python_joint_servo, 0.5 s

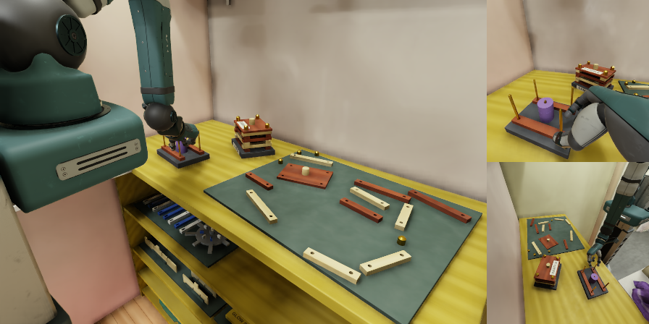R joints -26 55 131 -57 53, 477 239 74, 15 61 -78, 97 -25 0, 20, tips 16 22 125, 15 71 126, 6 43 74. Torso joints 756. Base. Camera -106 -461 424, 72 55 -42, 60 -80 -1
arm.servo_j([-0.446, 0.958, 2.282, -0.994, 0.932])
arm.gripper.move(0.020)
arm.move_thumb(0.016, 0.022, 0.125)
arm.move_index(0.015, 0.071, 0.126)
arm.move_middle(0.006, 0.043, 0.074)
torso.move(0.756)
base.move(0.000, 0.000, 0.000)

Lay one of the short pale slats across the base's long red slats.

arm.servo_j([-0.355, 0.688, 2.424, -0.856, 0.840])
arm.gripper.move(0.021)
arm.move_thumb(0.016, 0.020, 0.125)
arm.move_index(0.015, 0.073, 0.126)
